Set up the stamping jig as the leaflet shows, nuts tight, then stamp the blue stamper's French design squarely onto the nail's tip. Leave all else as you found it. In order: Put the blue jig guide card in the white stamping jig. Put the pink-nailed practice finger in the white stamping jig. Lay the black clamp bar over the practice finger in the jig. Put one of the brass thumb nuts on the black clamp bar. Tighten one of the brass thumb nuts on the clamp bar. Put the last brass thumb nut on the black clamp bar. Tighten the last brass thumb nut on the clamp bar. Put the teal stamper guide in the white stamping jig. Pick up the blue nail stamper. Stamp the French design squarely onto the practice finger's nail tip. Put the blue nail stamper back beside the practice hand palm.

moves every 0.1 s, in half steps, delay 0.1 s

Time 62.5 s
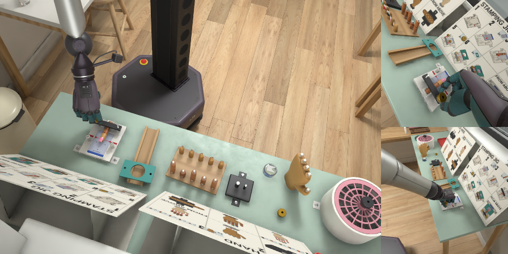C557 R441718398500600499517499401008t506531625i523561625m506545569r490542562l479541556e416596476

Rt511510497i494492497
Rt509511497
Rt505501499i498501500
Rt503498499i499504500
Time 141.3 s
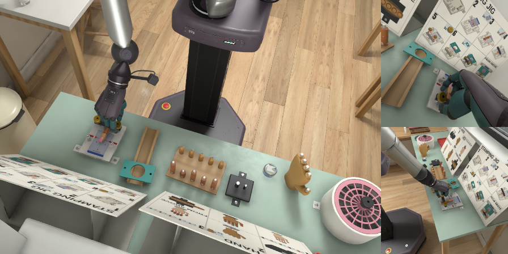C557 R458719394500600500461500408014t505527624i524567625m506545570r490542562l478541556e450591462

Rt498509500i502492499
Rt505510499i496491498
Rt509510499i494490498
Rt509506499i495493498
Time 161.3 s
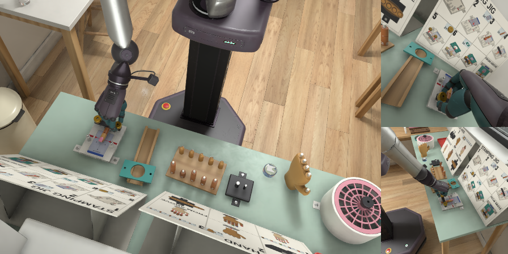C557 R458719394500600500461500408010t515529624i515564625m507544563r490541556l478541551e450591462

Rt500496500i500504500m500499503r501499502l501499502
Rt499495500i501505500r501499503l501499503
Rt494497500i506503500m500500503r500500503
Rt488501500i512499500m500500502l500500502
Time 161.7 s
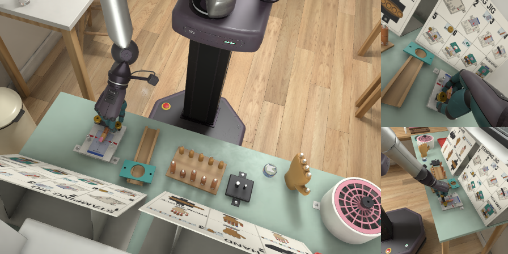C557 R458719394500600500461500408015t515526624i516568625m507543566r491540559l479540553e450591462

Rt485506500i514494500m500500502r500500502
Rt489508500i510492500m500500502
Rt497510500i502491499r500500502l501499501
Rt506512499i496489498
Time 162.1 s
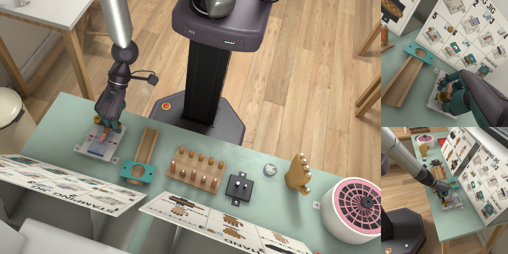C557 R458719394500600500461500408007t499531625i531562625m507543568r491540561l479540555e450591462

Rt510513499i493488497m500500501
Rt511508499i495491497l500500501
Ri495492497m500500501
Rt511507499
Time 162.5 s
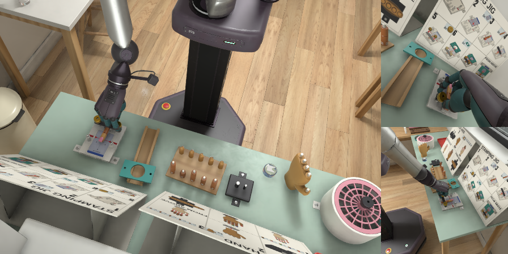C557 R458719394500600500461500408000t502535625i528558625m507543569r490540562l479539556e450591462

Ri495492497m500500501r500500501
Rt511507499
Rt512508498i495492496
hold
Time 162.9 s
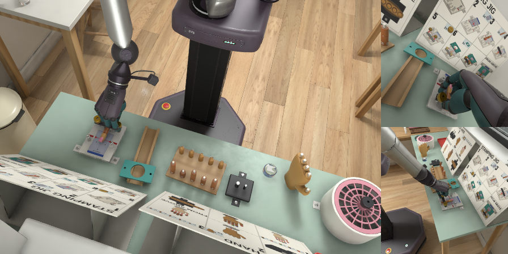C557 R458719394500600500461500408002t502534624i525559625m507543570r490540563l479539556e450592462

Rt513508498i496492496
Ri496492497
Rt505497501i498503501
Rt503494501i500505501
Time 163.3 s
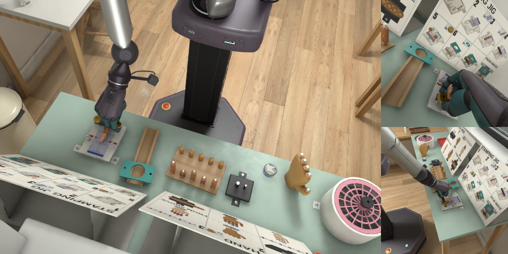C557 R458719394500600500461500408005t504533624i522561625m507543570r490540563l479539556e450592462

Rt503494501i502506500
Rt499497500i503502499
Rt495501500i505499500
Rt493504500i507496500
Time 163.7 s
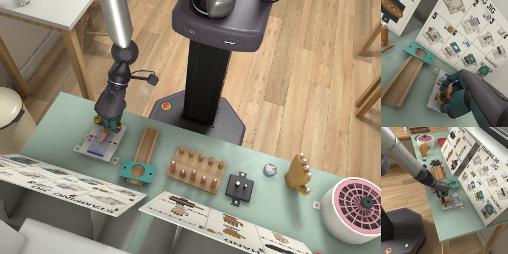C557 R458719394500600500461500408013t505527624i524566625m507543570r490540563l479539556e450591462

Rt494505500i507495500
Rt498506500i502494499
Rt505509499i497491498
Rt510512499i493488497
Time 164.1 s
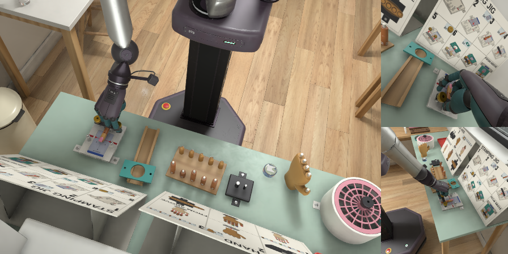C557 R458719394500600500461500408004t499533625i531560625m507543570r490540563l479539556e450591462

Rt512508500
Ri495492498
hold
Rt510508499
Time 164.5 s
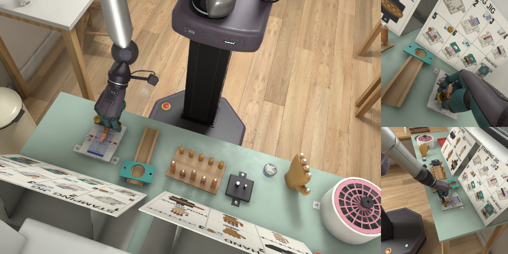C557 R458719394500600500461500408002t503535625i528558625m507543570r490540563l479539556e450591462

Ri496492497
hold
Rt510508498i495492496
Rt511508498
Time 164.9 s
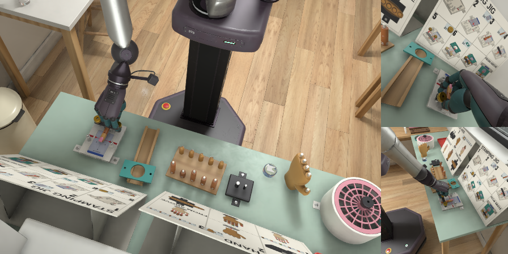C557 R458719394500600500461500408002t503535625i526559625m507543570r490540563l479539556e450591462

hold
Rt503498500i500502500
Rt501497500i502504500
Rt500495500i503505500
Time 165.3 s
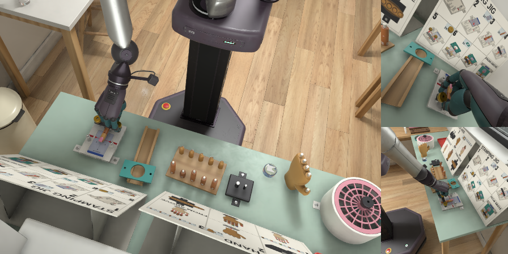C557 R458719394500600500461500408005t503533624i525561625m507543570r490540563l479539556e450592462

Rt499497500
Rt497499500i503501500
Rt496502500i503498500
Rt496503500i504497500
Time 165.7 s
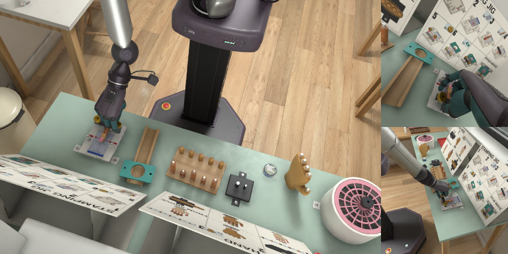C557 R458719394500600500461500408010t501529624i529564625m507543570r490540563l479539556e450591462

Rt499504500i502496500
Rt503507500i498493499
Rt508511500i494489498
Rt510512499i493488497
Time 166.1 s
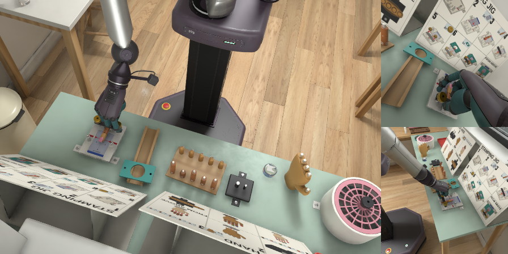C557 R458719394500600500461500408002t500535624i530558625m507543570r490540563l479539556e450591462

Rt511507500i495492498
hold
hold
Ri496492497
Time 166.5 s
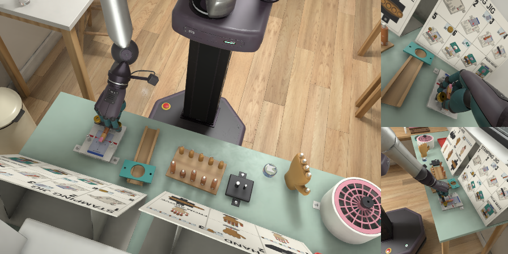C557 R458719394500600500461500408001t503535625i528558625m507543570r490540563l479539556e450591462

hold
hold
Rt510508499i496492497
hold
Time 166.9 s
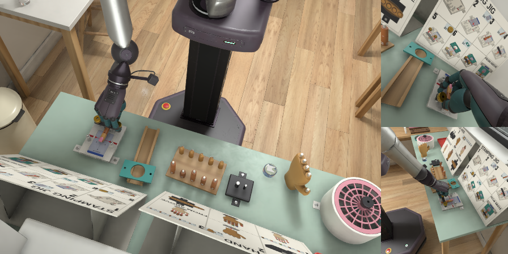C557 R458719394500600500461500408001t502535625i527558625m507543570r490540563l479539556e450591462

hold
Rt507509499i497492497
Rt502502500i501498499
Rt498497500i504504500
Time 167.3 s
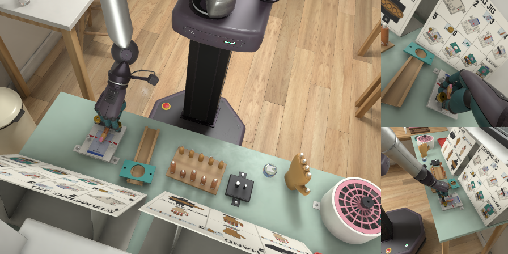C557 R458719394500600500461500408002t502535624i526559625m507543570r490540563l479539556e450591462

Rt499495500i503505500
Rt503493500i498507500
Rt508493500i491507500
Rt513494500i488505500
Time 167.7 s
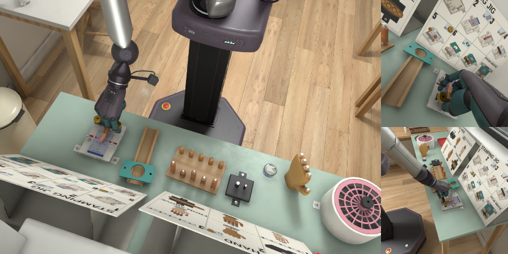C557 R458719394500600500461500408010t502530624i528565625m507543570r490540563l479539556e450591462

Rt499500500i501500500
Rt501500500i499500500m500500501
Rt504499500i496501500m500500504r500500502l500500502
Rt508498500l500499502
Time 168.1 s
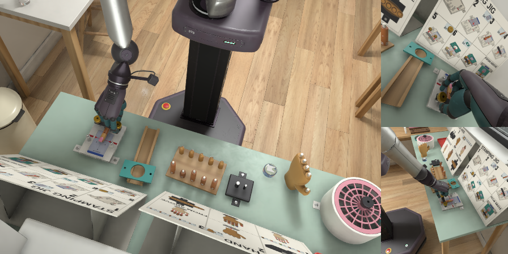C557 R458719394500600500461500408014t507527625i523567625m507543571r490540563l479539556e450591462

R501494502t506497500i496502500l500500502
R501478502i497501500r500500502l500500502
R505462494498498497500t501492500i499508500
R511456471496496491500t500487500i499513500
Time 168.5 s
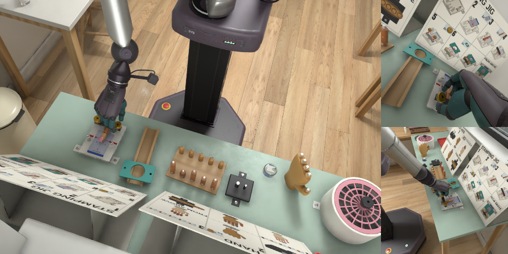C557 R458717394500600500461500408018t515524625i516570625m507543574r490540566l479539559e450590462

R519460446492492481500t500493500i500507500
R523472427488490472500t500485500i500514500
R525484420485488464500
R524494418485486460500
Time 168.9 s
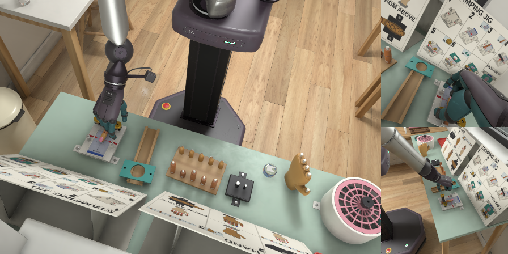C557 R461712385511599496465500406039t515510625i515584626m507543574r490540566l479539560e452587462

R525500420486486459500
R525504420486486459500
R525508423488486457500
R523512427489488462500
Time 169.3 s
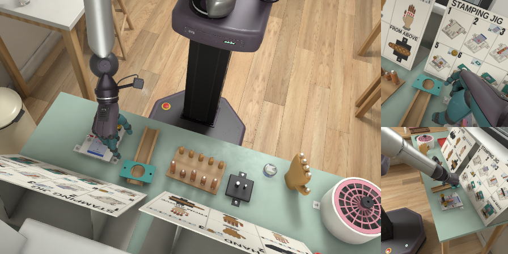C557 R466712371534593490473500404048t515504625i515590626m507543574r490540566l479539560e447598463

R519518436490490468500
R515522451493492476500
R514524467496494483500
R509516482
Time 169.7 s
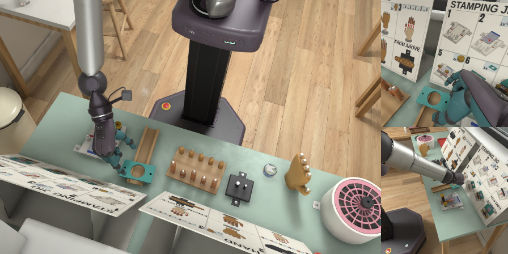C557 R469714361551585489478500402049t515503625i515590626m507543574r490540566l479539560e442612460

R505508494498500497500
R502502499
hold
hold
